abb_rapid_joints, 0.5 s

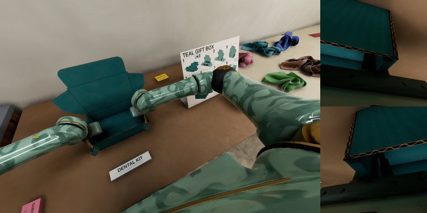R joints 80 29 -96 106 70 -92 111, 511 -90 24, 42 1 -91, -3 100 -1, 28. L joints 75 40 -91 114 68 -93 111, 495 156 23, 41 1 -91, -5 100 -1, 9. Torso joints 277. Base. Head -25 52. Camera 160 -32 525, 56 -26 -79, -42 -91 0
T_ROB_R: MoveAbsJ [79.9,28.5,-96.4,106.3,70.5,-91.6,111.0], vmax, fine, tool0;
T_ROB_R: g_MoveTo 27.9;
T_ROB_L: MoveAbsJ [74.7,40.3,-91.4,114.2,68.4,-93.0,110.9], vmax, fine, tool0;
T_ROB_L: g_MoveTo 9.3;
Set_torso [276.8];
Set_base [0.0,0.0,0.0];
Set_head [-25.0,52.0];

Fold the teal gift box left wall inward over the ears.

T_ROB_R: MoveAbsJ [83.9,29.8,-94.4,110.3,77.6,-96.2,112.5], vmax, fine, tool0;
T_ROB_L: MoveAbsJ [79.1,41.8,-89.2,118.5,76.6,-98.3,113.2], vmax, fine, tool0;
T_ROB_L: g_MoveTo 34.0;
Set_torso [278.0];
Set_head [-24.8,52.0];
